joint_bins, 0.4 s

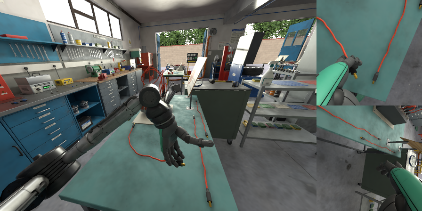R joints 93 67 -29 110 78 -114 -31, 458 -380 1149, 22 -56 -80, 67 68 -30, 96, tips 15 -36 106, 21 130 107, 4 130 108, -13 131 104, -30 124 85. L joints 77 29 -48 112 86 -99 134, 434 -33 980, -31 -81 -49, -40 -36 84, 96, tips 15 36 106, 21 -130 107, 7 -131 108, -16 -131 105, -31 -125 83. Torso joints 171. Base. Head 12 12. Camera 194 19 1246, 89 20 -41, 20 -98 -5

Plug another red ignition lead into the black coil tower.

129 128 128 128 128 128 128 255 128 128 128 128 128 128 128 128 128 128 128 128 128 128 128 125 114 102 120 118 126 121 255 128 128 128 128 128 128 129 129 128 128 128 128 128 128 128 128 128 128 128 128 128
